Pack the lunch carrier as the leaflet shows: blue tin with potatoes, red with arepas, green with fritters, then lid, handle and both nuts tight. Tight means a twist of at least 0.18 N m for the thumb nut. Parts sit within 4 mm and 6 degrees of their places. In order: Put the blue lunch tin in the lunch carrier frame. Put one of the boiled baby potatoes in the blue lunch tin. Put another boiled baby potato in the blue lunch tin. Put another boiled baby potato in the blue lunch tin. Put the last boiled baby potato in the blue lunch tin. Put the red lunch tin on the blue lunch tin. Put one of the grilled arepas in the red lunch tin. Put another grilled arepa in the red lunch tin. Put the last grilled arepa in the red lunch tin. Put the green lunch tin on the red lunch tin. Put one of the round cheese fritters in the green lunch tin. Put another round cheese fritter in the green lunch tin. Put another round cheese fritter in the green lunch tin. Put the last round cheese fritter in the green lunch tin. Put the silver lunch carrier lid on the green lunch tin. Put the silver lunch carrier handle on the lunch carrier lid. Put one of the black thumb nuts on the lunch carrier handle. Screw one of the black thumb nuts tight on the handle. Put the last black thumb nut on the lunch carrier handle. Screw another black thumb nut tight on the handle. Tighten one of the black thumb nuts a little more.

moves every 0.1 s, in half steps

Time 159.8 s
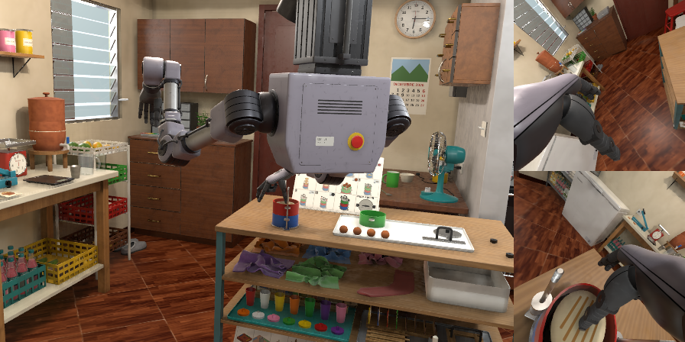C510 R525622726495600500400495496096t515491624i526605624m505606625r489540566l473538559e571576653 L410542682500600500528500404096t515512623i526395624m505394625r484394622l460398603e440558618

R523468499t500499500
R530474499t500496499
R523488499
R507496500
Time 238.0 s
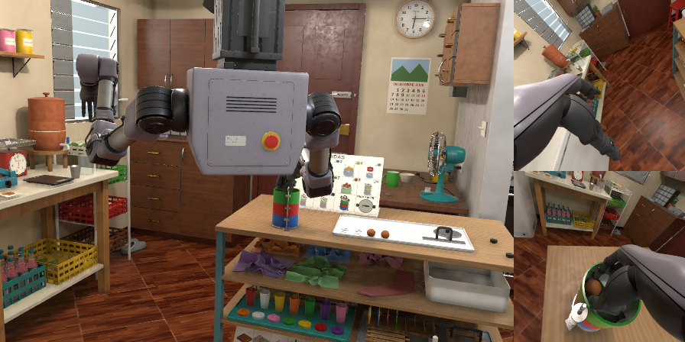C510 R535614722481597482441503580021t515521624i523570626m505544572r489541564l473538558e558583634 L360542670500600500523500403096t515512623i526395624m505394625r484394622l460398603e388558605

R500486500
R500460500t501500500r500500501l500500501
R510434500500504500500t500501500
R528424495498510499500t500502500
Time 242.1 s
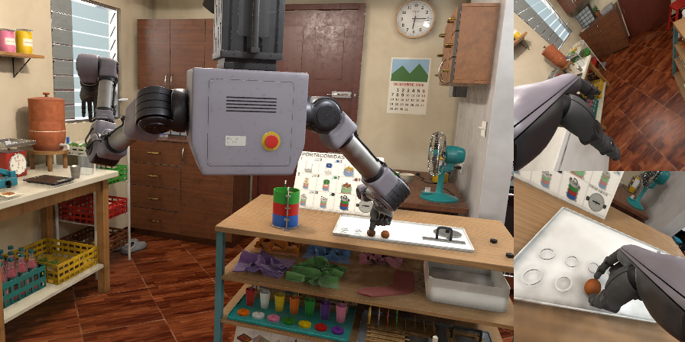C510 R626642698482598502550507586015t515526624i522569625m505544574r489540567l473538560e609581595 L360542670500600500523500403096t515512623i526395624m505394625r484394622l460398603e388558605

Rt500504500i500497500
hold
Rt500499500i500500501
Rt501503499i500498499r500500499l500500499
R500496500t501505499i500496499m500500497r500500497l500500497
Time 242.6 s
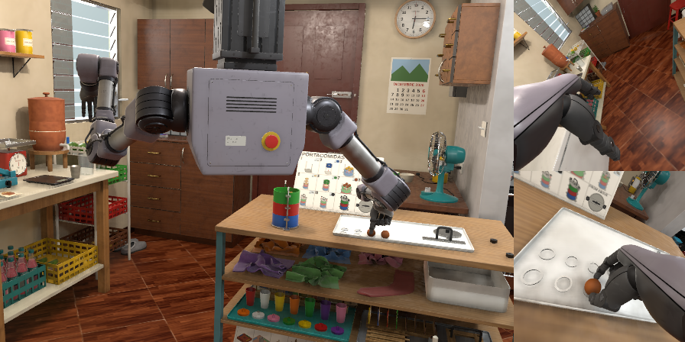C510 R626642698482598502550507586014t515527624i522568625m505544574r489540566l473538559e610581595 L360542670500600500523500403096t515512623i526395624m505394625r484394622l460398603e388558605

R497474501t500506499i499495499
R489448505m500500497r500500497l500500497
R467432513500504500500m500500497r500500497
R438430523500510500500i500495499m500500497r500500497l500501498
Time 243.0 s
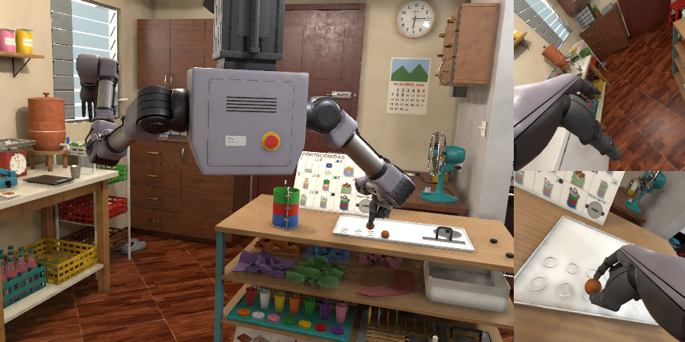C510 R623633699483598503551507586011t514529624i522567625m505544570r489540562l473538556e613577594 L360542670500600500523500403096t515512623i526395624m505394625r484394622l460398603e388558605

R418436528500512500500t501505499m500500497r500501497
R411440531500512500500l500501499
R408444532499512502500
R407448533499514502500
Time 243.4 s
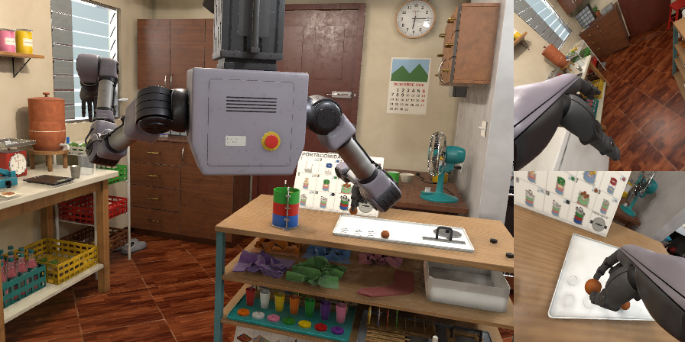C510 R605620705483598505559507580011t514529624i522567625m505544567r488541559l473539554e603584601 L360542670500600500523500403096t515512623i526395624m505394625r484394622l460398603e388558605

R404452534498514499500
R400454536498514499500
R400458536500514500500
R400462536500514500500
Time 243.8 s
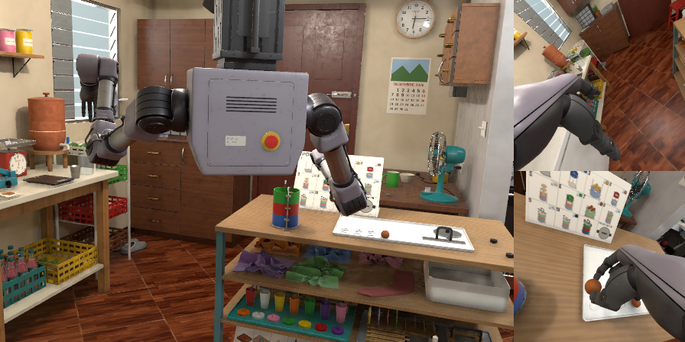C510 R585610713483598506567507574010t514530624i522567625m505544567r488541559l473539554e579592615 L360542670500600500523500403096t515512623i526395624m505394625r484394622l460398603e388558605

R400466536498514499500
R397466536498514499500
R399470535500514500500
R395474537500516500500
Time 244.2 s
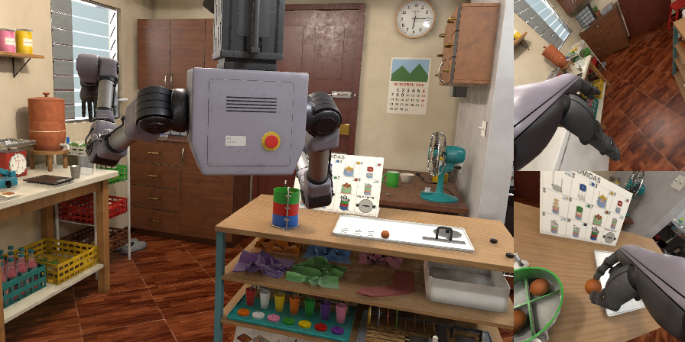C510 R564603720484598508575507566010t514530624i522566625m505544567r488541559l473539554e554590627 L360542670500600500523500403096t515512623i526395624m505394625r484394622l460398603e388558605

R395480537500516500500
R396484538500514500500
R401494534500514500500
R410502533500514500500
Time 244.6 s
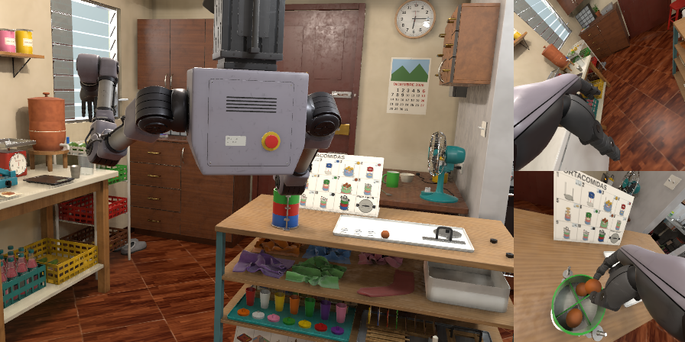C510 R542600728485598509582507557010t514530624i522566625m505544567r488541559l473539554e534582634 L360542670500600500523500403096t515512623i526395624m505394625r484394622l460398603e388558605

R440520520
R474532509
R496526499500502500500
hold
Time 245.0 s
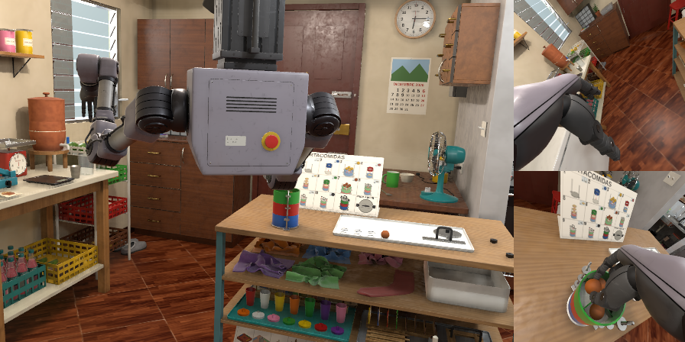C510 R534604731486599509584507554010t514530624i522566625m505544567r488541559l473539554e528579635 L360542670500600500523500403096t515512623i526395624m505394625r484394622l460398603e388558605

hold
hold
R500524500
R498546499
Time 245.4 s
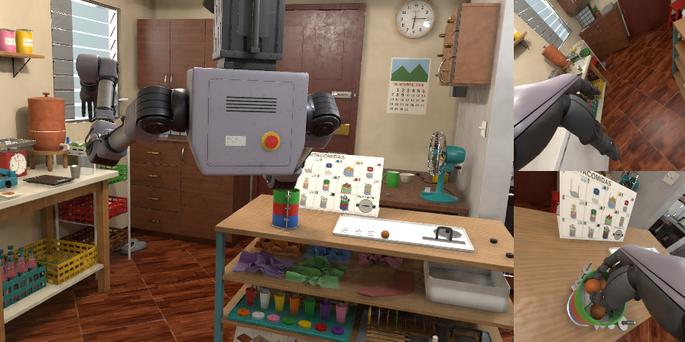C510 R534606731485598510584507554010t514530624i522566625m505544567r488541559l473539554e528579635 L360542670500600500523500403096t515512623i526395624m505394625r484394622l460398603e388558605

R499552497
R500540500
R500520500
hold
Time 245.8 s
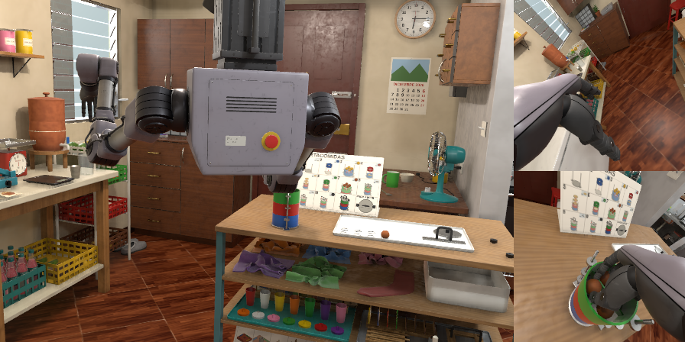C510 R534614731486598509584507554010t514530624i522566625m505544567r488541559l473539554e529581633 L360542670500600500523500403096t515512623i526395624m505394625r484394622l460398603e388558605

hold
R500500500
Rt502503499l500500499
Rt501501500i500499500l500500499
Rt500499500i500501500l500500501
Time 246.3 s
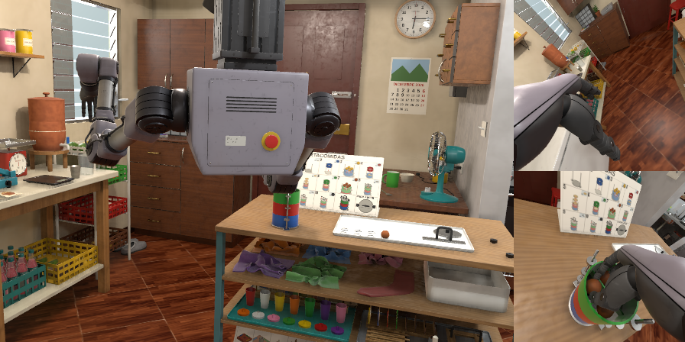C510 R534614731485598510584507554010t515529624i522567625m505544567r488541559l473539553e529581633 L360542670500600500523500403096t515512623i526395624m505394625r484394622l460398603e388558605

Rl500500501
Rt499499500i500501500
Rt499497500i500502500m500500501r500500501
Rt500496500i500503500
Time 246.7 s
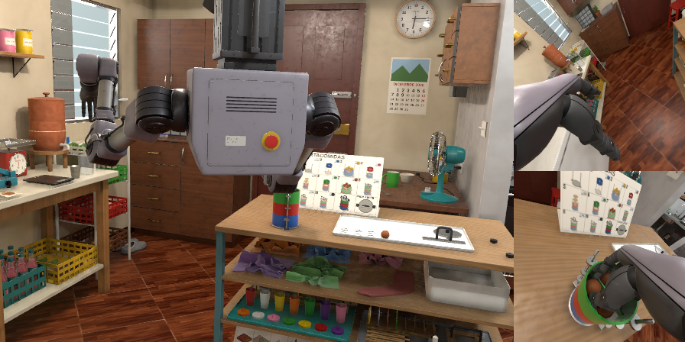C510 R534614731485598510584507554013t514528624i522568625m505544567r488541560l473539554e529581633 L360542670500600500523500403096t515512623i526395624m505394625r484394622l460398603e388558605

Rt500496500i500502500m500500502r500500502l500500501
Rm500500503r500499503l500499503
hold
R500496500
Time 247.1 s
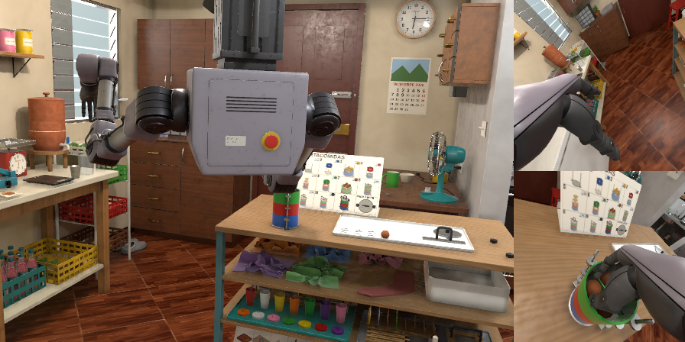C510 R534614731485598510584507554017t514524624i522569625m505544570r489540563l473538557e529581633 L360542670500600500523500403096t515512623i526395624m505394625r484394622l460398603e388558605

R500472500
R503444499m500500501r500500501
R521426495499500497500t501499500m500500502r500500502l500500501
R543430486496500495500m500500503r500500502l500500502
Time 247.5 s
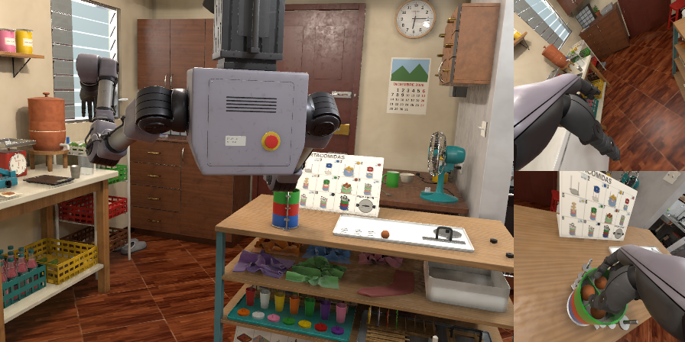C510 R535605730486599510584507554018t515524624i523570625m505544571r489540564l473538558e529580634 L360542670500600500523500403096t515512623i526395624m505394625r484394622l460398603e388558605

R572468477493500493500r500500502
R591508470491500492500
R601530465491500489500m500500501
R607532464489500488500
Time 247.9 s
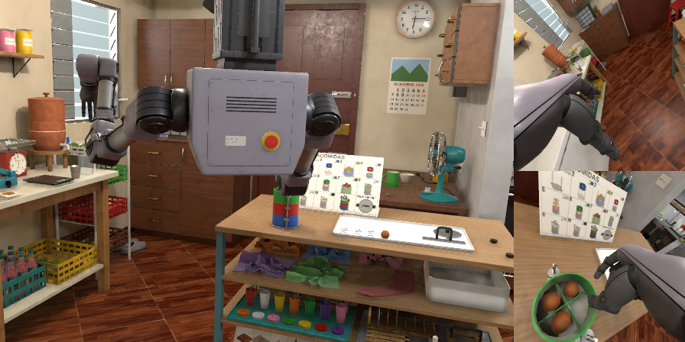C510 R553603724492600504584504554018t515523624i523570625m505544574r489540566l473538559e539584633 L360542670500600500523500403096t515512623i526395624m505394625r484394622l460398603e388558605

R604532465489500488500
R601530465491500489500
R600530467491500489500
R606532466491500489500
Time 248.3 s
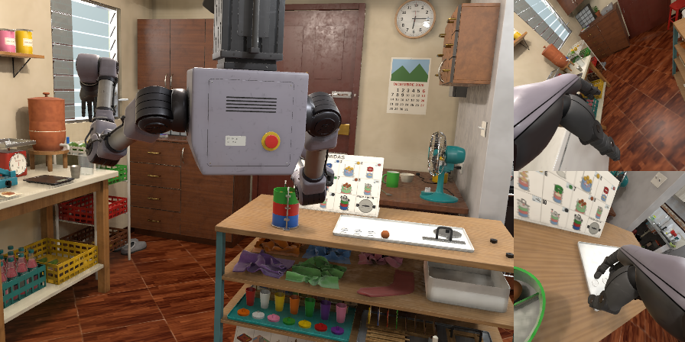C510 R575610716500600497585501553018t515523624i523570625m505543574r489540566l473538559e554589628 L360542670500600500523500403096t515512623i526395624m505394625r484394622l460398603e388558605

R603530466491500489500
R601530465491502489500
R603532466491502489500
R604532465491500489500
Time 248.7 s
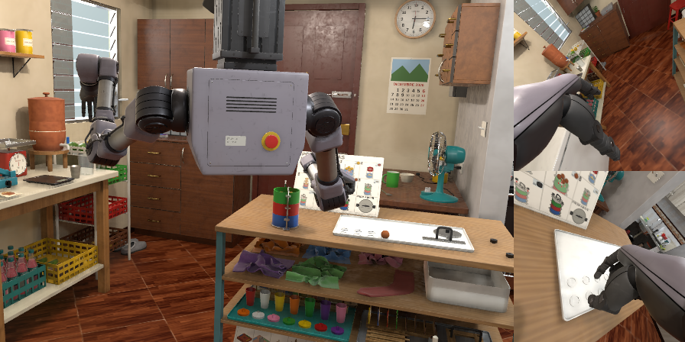C510 R597616709508599490585498553018t515523624i523570625m505543574r489540566l473538559e570591622 L360542670500600500523500403096t515512623i526395624m505394625r484394622l460398603e388558605

R601530465491500489500
R600530467491500489500
R603532466491500489500
R604532465491500489500
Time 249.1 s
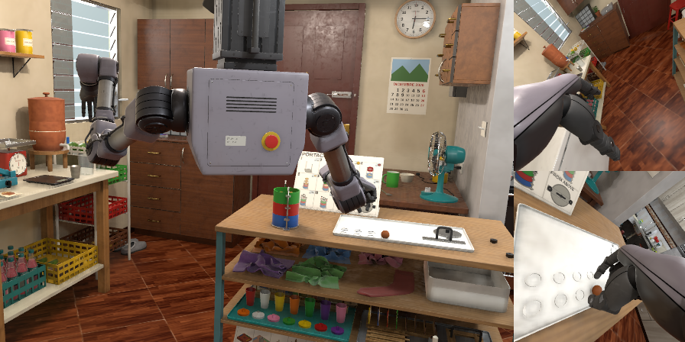C510 R619623701516597483585496553018t515523624i523570625m505543574r489540566l473538559e584590615 L360542670500600500523500403096t515512623i526395624m505394625r484394622l460398603e388558605

R599532466492500490500
R588534471494500491500
R557538481495500494500
R526538491
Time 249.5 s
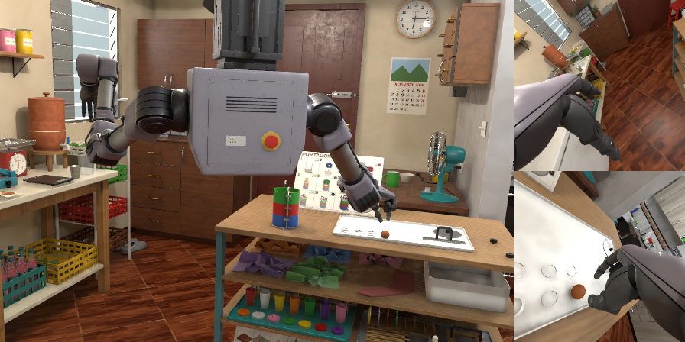C510 R637630695521595478584494554018t515523624i523570625m505543574r489540566l473538559e592587611 L360542670500600500523500403096t515512623i526395624m505394625r484394622l460398603e388558605

R505528496
R501510498501500498500
hold
R499500502
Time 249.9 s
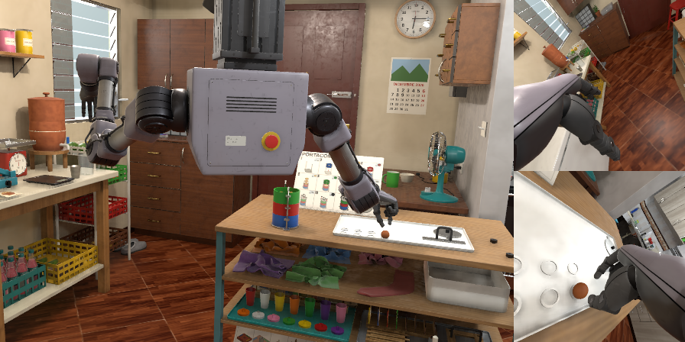C510 R638633695522595478584493554018t515523624i523570625m505543574r489540566l473538559e591588611 L360542670500600500523500403096t515512623i526395624m505394625r484394622l460398603e388558605

R500504500t500499500i500501500
R500520500
R500538500
R497542501
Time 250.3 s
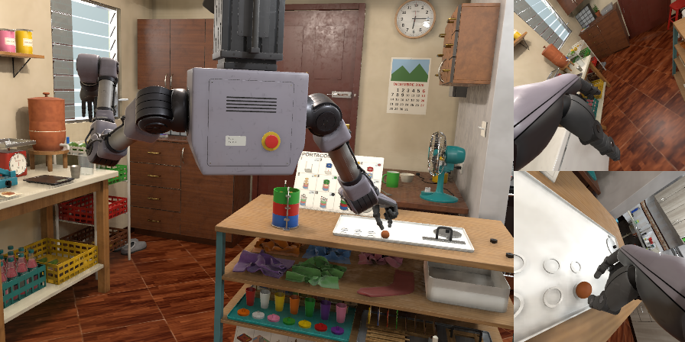C510 R638637695522595478584493554019t515522624i523571625m505543574r489540566l473538559e590589611 L360542670500600500523500403096t515512623i526395624m505394625r484394622l460398603e388558605

R497534501
R500520500
hold
hold
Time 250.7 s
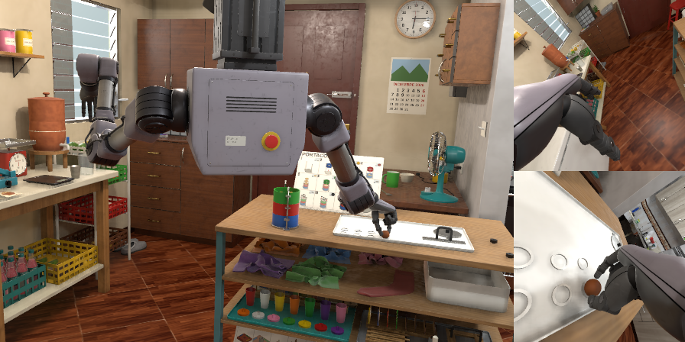C510 R637642695522595478584493554020t515522624i523571625m505543574r489540566l473538559e588589612 L360542670500600500523500403096t515512623i526395624m505394625r484394622l460398603e388558605

hold
Rt500502500i500497500
Rt500504500i500496500
Ri500496500
Rt500503500i500496500
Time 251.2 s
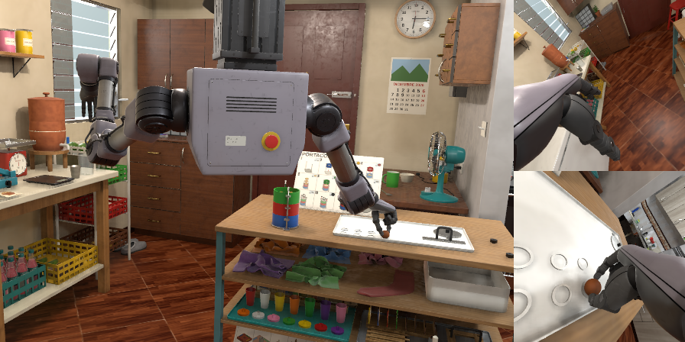C510 R637642695522595478584493554015t515525624i522567626m505543574r489540566l473538559e588589612 L360542670500600500523500403096t515512623i526395624m505394625r484394622l460398603e388558605

Rt500498500i500498500
Rt500503499i500497499m500500499r500500499
Rt501505499i500496499m500500497r500500497l500500497
Ri500495499
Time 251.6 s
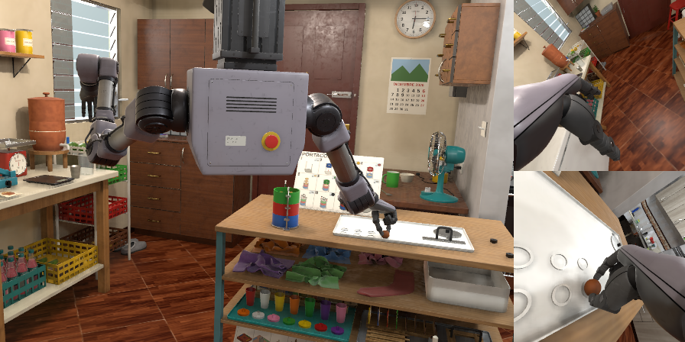C510 R637642695522595478584493554014t515526624i522566625m505544572r489540564l473538558e588589612 L360542670500600500523500403096t515512623i526395624m505394625r484394622l460398603e388558605

R497486501t500505500m500500497r500500497
R494462501m500500497r500500497l500500498
R475444507t500505499i499495499m500500497l500500498
R444444518t501506499i500494499m500500497r500501498l500501498
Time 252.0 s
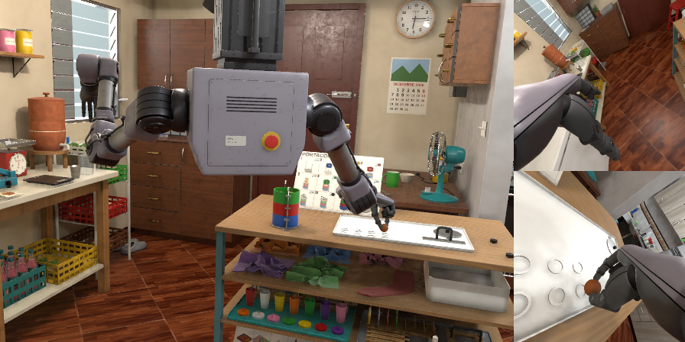C510 R634634695522595478584493554012t514527624i522565625m505544569r489540561l473538555e589589611 L360542670500600500523500403096t515512623i526395624m505394625r484394622l460398603e388558605

R415450524
R403458528
R403462528
R400464529
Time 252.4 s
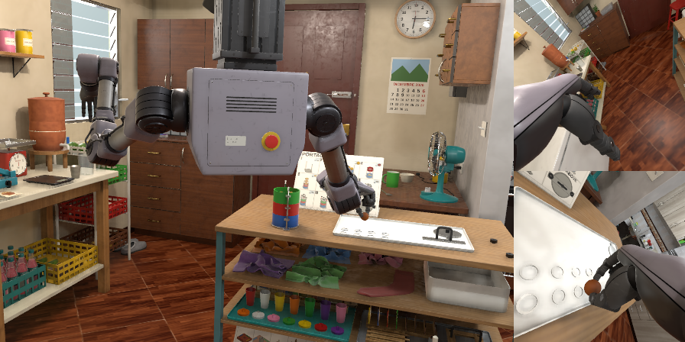C510 R614625701522595478584493554012t515527624i522564626m505544567r488541560l473539554e579591617 L360542670500600500523500403096t515512623i526395624m505394625r484394622l460398603e388558605

R400464529
R399464530
R402462530
R400462529
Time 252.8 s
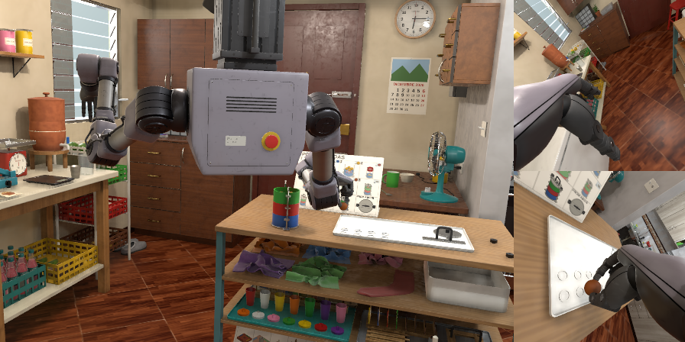C510 R593617708522595478584493554011t515527624i522564626m505544567r488541560l473539554e562591624 L360542670500600500523500403096t515512623i526395624m505394625r484394622l460398603e388558605

R401464527
R400464529
R399462528
R401464527
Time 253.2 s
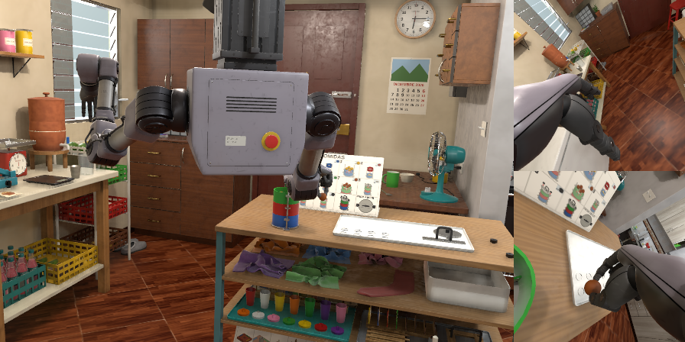C510 R573609713522595478584493554011t515527624i522564626m505544567r488541560l473539554e546586631 L360542670500600500523500403096t515512623i526395624m505394625r484394622l460398603e388558605

R400464529
R399462530
R403464528
R408472524
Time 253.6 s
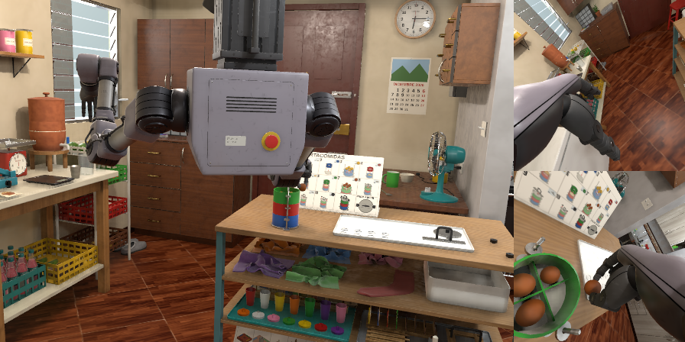C510 R552602720522595478584493554011t515527624i522564626m505544567r488541560l473539554e531577638 L360542670500600500523500403096t515512623i526395624m505394625r484394622l460398603e388558605

R429490519
R460516512
R488526504t501506499i499494498m500501499r500501499l500500499
R497518501
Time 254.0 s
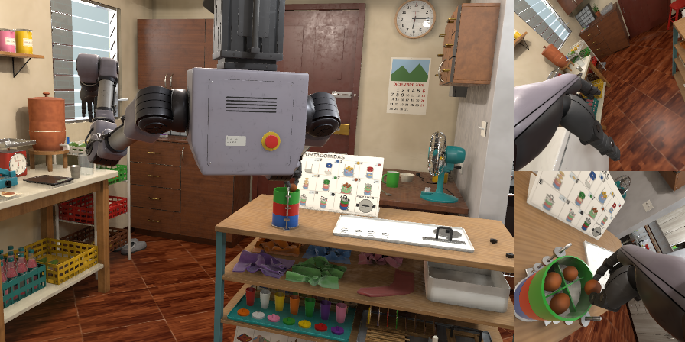C510 R544604722522595478584493554011t515527624i522564625m505544567r488542559l473539554e525572640 L360542670500600500523500403096t515512623i526395624m505394625r484394622l460398603e388558605

hold
hold
hold
R502524501
R502546501
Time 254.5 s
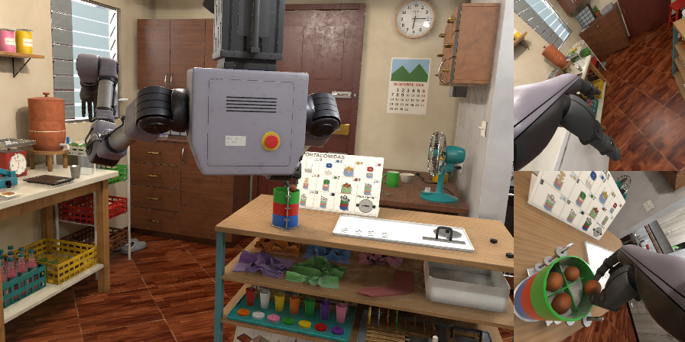C510 R544606722522595478584493554011t515527624i522563625m505545566r488542559l473539553e526572640 L360542670500600500523500403096t515512623i526395624m505394625r484394622l460398603e388558605

R503552499
R502538501
R500522500
hold
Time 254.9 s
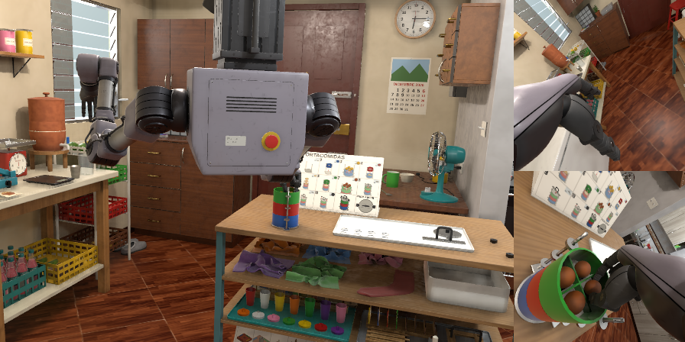C510 R545614722522595478584493554011t515527624i522563625m505545566r488542559l473539553e526573639 L360542670500600500523500403096t515512623i526395624m505394625r484394622l460398603e388558605

hold
hold
Rt501503499i500498499
Rt500499500i500500501
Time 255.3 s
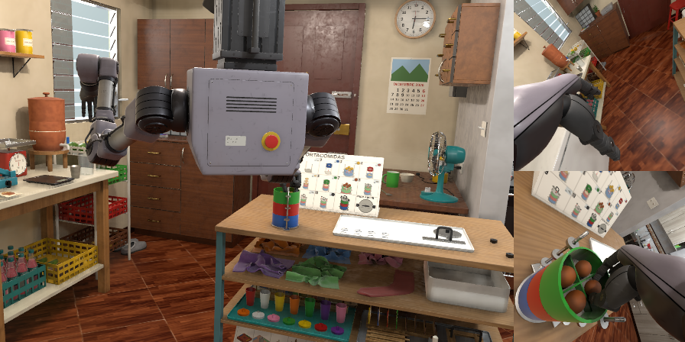C510 R545614722522595478584493554012t515527624i522564625m505545566r488542559l473539553e526574639 L360542670500600500523500403096t515512623i526395624m505394625r484394622l460398603e388558605

Ri500501500
Rt500499500
Rt500499500i500501499
Rt500499500i500501500
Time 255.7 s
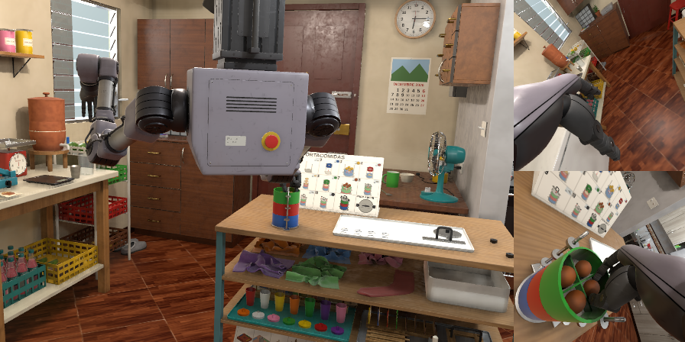C510 R545614722522595478584493554014t514526624i522565625m505545566r488542559l473539553e526574639 L360542670500600500523500403096t515512623i526395624m505394625r484394622l460398603e388558605

Rt500496500i500504500
hold
Rt500496500
hold
R500490500t501497500
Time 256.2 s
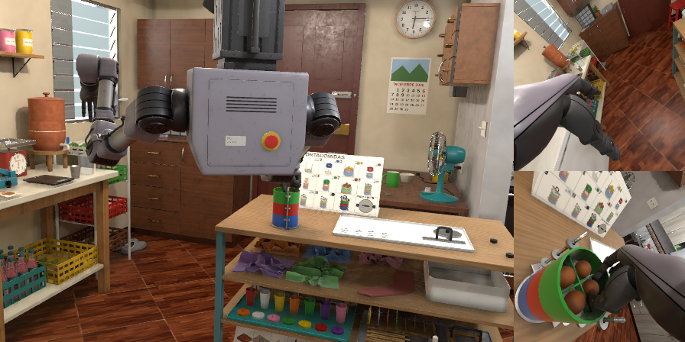C510 R545614722522595478584493554018t514524624i522569625m505545566r488542559l473539553e526574639 L360542670500600500523500403096t515512623i526395624m505394625r484394622l460398603e388558605

R500470500t501497500
R499446502t500499500m500500501r500500501l500500501
R499432502t500501500i500501500m500499504r500499504l500499503
R500436500m500499505r500499505l500499504
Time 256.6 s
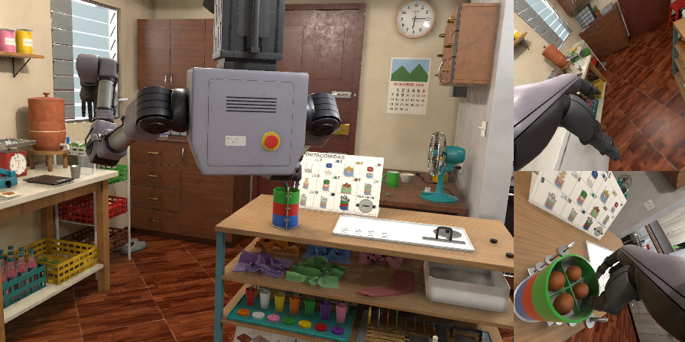C510 R545605722522595478584493554020t515521624i522569625m505544568r488542560l473538554e526572640 L360542670500600500523500403096t515512623i526395624m505394625r484394622l460398603e388558605

R500450500m500500505r500499505l500499504
R500470500m500500504r500499503l500500503
Rr500499502l500500502
hold
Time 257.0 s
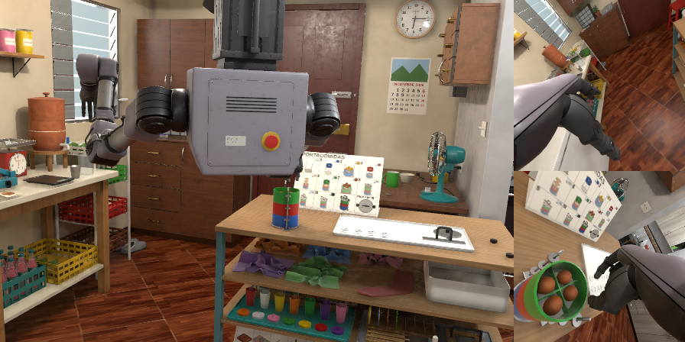C510 R545597722522595478584493554019t515522624i523570625m505544573r489540565l473538559e525570641 L360542670500600500523500403096t515512623i526395624m505394625r484394622l460398603e388558605

R500500500m500500501
hold
Rt500499501i500502501m500500501
Rt500492502i501511503m500501512
Rt500480502i502520502m500513534
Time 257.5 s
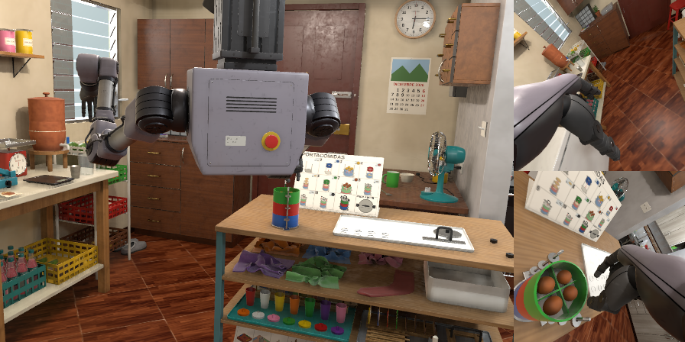C510 R545597722522595478584493554028t515517626i523578628m505543583r489540566l473538559e525570641 L360542670500600500523500403096t515512623i526395624m505394625r484394622l460398603e388558605

Rt500473499i503528498m500544546
Rt500475496i502524496m500557535
Rt500485497m500546515
Rm500523502
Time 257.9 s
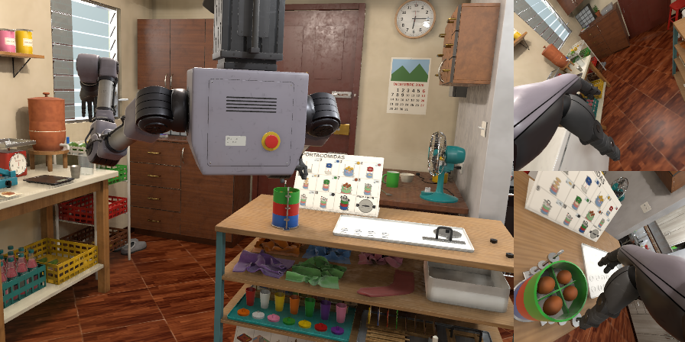C510 R545597722522595478584493554096t515489623i526605624m505601626r489540566l473538559e525570641 L360542670500600500523500403096t515512623i526395624m505394625r484394622l460398603e388558605

Rm500508500
Rm500503499
hold
B499495503
B496484510
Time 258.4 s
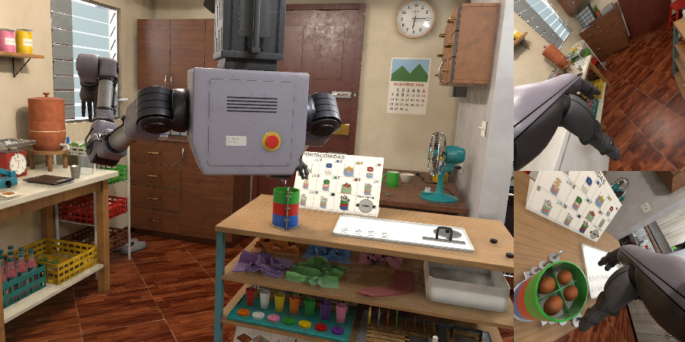C510 R545597722522595478584493554096t515488623i526605624m505606625r489540566l473538559e526570641 L360542669500600500524500403096t515512623i526395624m505394625r484394622l460398603e388558605

B493470520
B491458528
B489447535
B487440540
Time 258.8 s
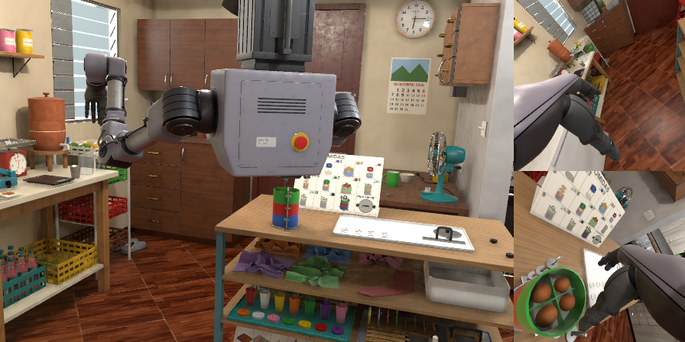C510 R549597726524595480579493561096t515488623i526605624m505606625r489540566l473538559e535570643 L370542657500600500532500405096t515512623i526395624m505394625r484394622l460398603e401558597

B487438541
B487438541
B488443538
B490451534
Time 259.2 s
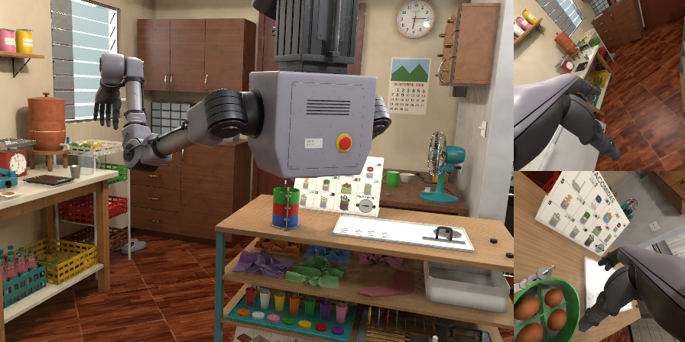C510 R554597732526595483571493570096t515488623i526605624m505606625r489540566l473538559e550570648 L384542643500600500543500410096t515512623i526395624m505394625r484394622l460398603e422558586

B492462526
B494474518
hold
hold
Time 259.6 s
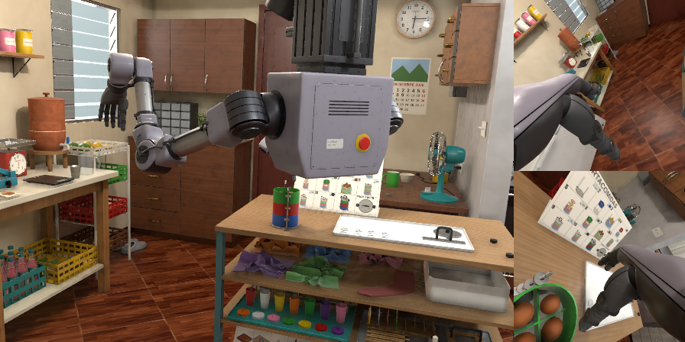C510 R555597735527595484568493573096t515488623i526605624m505606625r489540566l473538559e557570651 L389542638500600500547500412096t515512623i526395624m505394625r484394622l460398603e432558582

hold
hold
hold
hold
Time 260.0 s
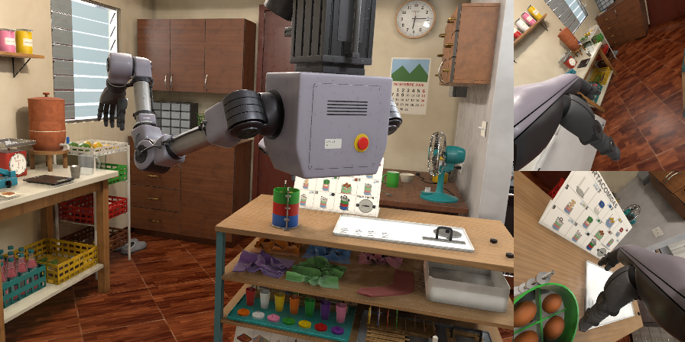C510 R555597735527595484568493573096t515488623i526605624m505606625r489540566l473538559e556570651 L389542638500600500546500411096t515512623i526395624m505394625r484394622l460398603e432558582

R527506496502502501500t500502501i499493501m500496500
R557512495503504502500t500506501i499489501m500493500
R586520491502504504500t500509501i499488501m500490500
R599522490502506504500t500511501i499489500m500490500
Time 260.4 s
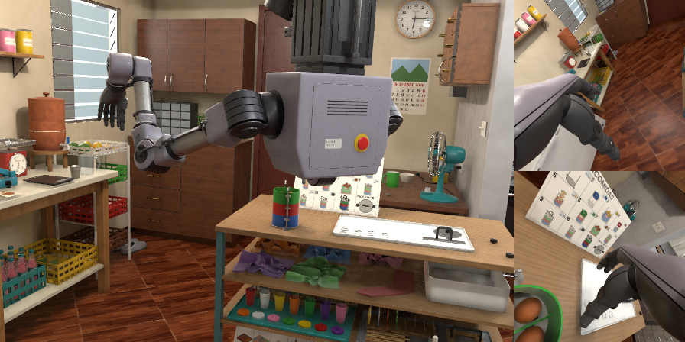C510 R568600733524596485570493571085t515495624i525593625m505597625r489540566l473538559e563577650 L389542638500600500546500411096t515512623i526395624m505394625r484394622l460398603e432558582

R607524489504506505500t500510500i499490500m500489500
R610524488504506505500t500506499i499490500m500489500
R612526489504506505500t500504498i499490500m500489500
R612526489505508503500t500506500i499489500m500490500
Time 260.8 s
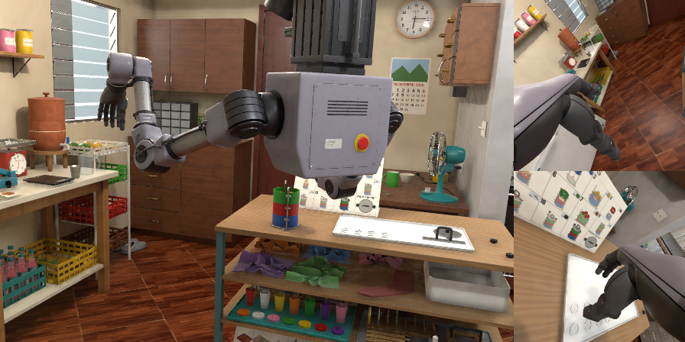C510 R590606731520597487574494567061t515505624i523579625m505583625r489540566l473538559e580587647 L389542638500600500546500411096t515512623i526395624m505394625r484394622l460398603e432558582

R609524490505508503500t500509500i499489500m500490500
R607524489504506505500t500510500i500495500m500489500
R609524490504506505500t500511500i500495500m500490500
R609524490504506505500t500511500m500496500
